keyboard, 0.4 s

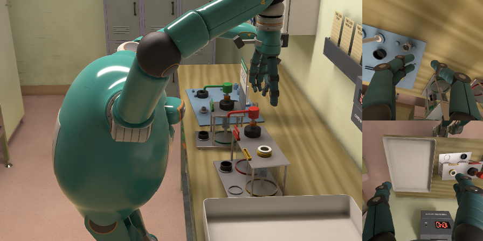R 201 419 1059, 0 100 0, -13 0 99, 126, tips 0 -75 146, 12 74 147, -12 74 147. L 328 723 1800, 0 100 -1, 36 -1 -93, 33, tips 0 25 146, 12 -25 147, -12 -24 147. Base. Camera 868, 0 43 90, 100 0 0

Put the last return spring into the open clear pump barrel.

L> a11 f39 w42
